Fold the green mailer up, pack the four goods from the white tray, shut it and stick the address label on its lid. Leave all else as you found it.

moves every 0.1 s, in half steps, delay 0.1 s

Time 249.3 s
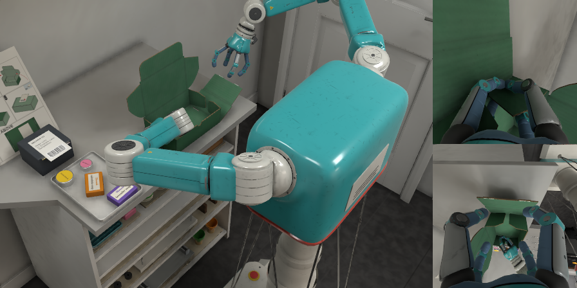C544 R521755608461589475513478403077t500456623i546500623m500546623r453500623e608682619 L458784552457574551412454492000t500507621i507500621m500494622r494500622e453721462

R541574546490498510500t500504500i495500500m500495500r505500500 Lt499477481i466498467m498536463r537498460
R537572537490498508500i495500500m500496500r505500500 Lt499477482i466498468m498536463r537498460
R525564526492500508500t500503499i496500499m500495499 Lt499477482i466498468m498536463r537498460
R500548500t500510498i487500497m500486497r514500497e491530504 Lt499477482i466498468m498536463r537498460
R477528474498500502500t500500501i499500500m500499500r502500500e471512502 Lt499477482i466498468m498536463r537498460
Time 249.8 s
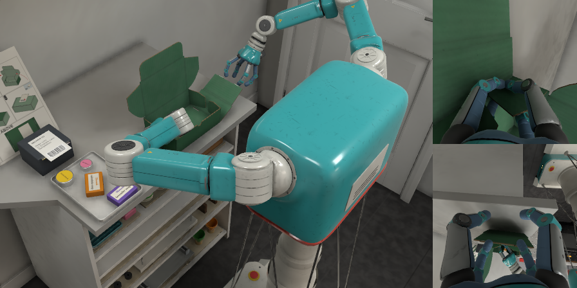C544 R529775618454583467516471406061t500463622i538500622m500537623r461500623e616698622 L458784552457574551412454492000t500507621i507500621m500494622r494500622e453720462

R467498466492498506500t500497501i502500501m500503501r498500501 L500514498t499477482i466498468m498536463r537498460
R470474469489498512500m500507501r494500501 Lt499477482i466498468m498536463r537498460
R472460469492498510500t500493500i507500500m500508500r492500500 Lt499477482i466498468m498536463r537498460
R469452466r494500500 Lt499477482i466498468m498536463r537498460
R463448463505500495500 Lt499477482i466498468m498536463r537498460
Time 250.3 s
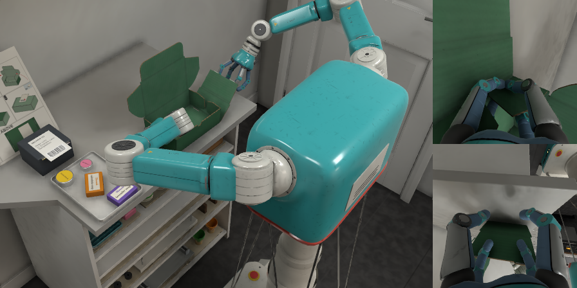C544 R521770610450577461519466408070t500458623i542500623m500542623r459500623e614699622 L458784552457575551412454492000t500507621i507500621m500494622r494500622e453720462

R464454459513502487500i502500500 Lt499477482i467498468m498536463r537498460
R463460457519504480500 Lt499477482i467498468m498536463r537498459
R462466459523504479500 Lt499477482i467498468m498536463r537498459
R464474459520504482500r499500500 Lt499477482i467498468m498536463r537498459
R464482461515504487500 Lt499477482i467498468m498536462r537498459
